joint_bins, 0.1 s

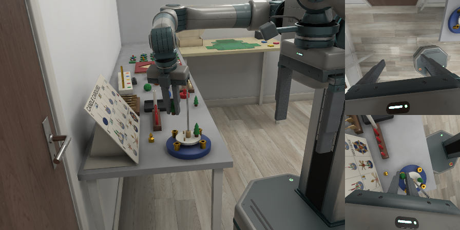R joints 92 11 -94 88 -83 99 19, 574 -16 128, -13 -19 -97, -85 53 1, 20. L joints 107 80 -85 126 105 -106 48, 414 442 260, 0 0 -100, 0 -100 0, 128. Torso joints 582. Base. Camera 766 892 541, -18 -89 -42, -97 22 -4

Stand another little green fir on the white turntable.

127 117 128 111 128 129 128 0 128 128 128 128 128 128 128 255 128 128 128 128
